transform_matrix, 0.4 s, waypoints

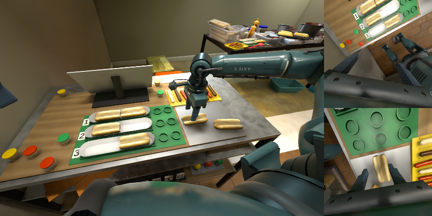R 394 -296 90, -1 0 -100, 97 -23 0, 58. L 350 140 374, 0 -1 -100, -80 -60 1, 110. Base. Head -24 44. Camera 104 -34 476, 66 -29 -70, -41 -91 0
right matrix: 0.230 0.973 -0.005 0.394 0.973 -0.230 -0.002 -0.296 -0.003 -0.005 -1.000 0.090; gripper: 0.058
left matrix: 0.599 -0.801 0.000 0.350 -0.801 -0.599 -0.012 0.140 0.010 0.008 -1.000 0.374; gripper: 0.110
base: 0.000 0.000 0.000
head: -0.418 0.769

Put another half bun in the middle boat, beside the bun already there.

right matrix: 0.230 0.973 -0.005 0.394 0.973 -0.230 -0.002 -0.332 -0.003 -0.005 -1.000 0.078
left matrix: 0.599 -0.801 0.000 0.351 -0.801 -0.599 -0.012 0.140 0.010 0.007 -1.000 0.374
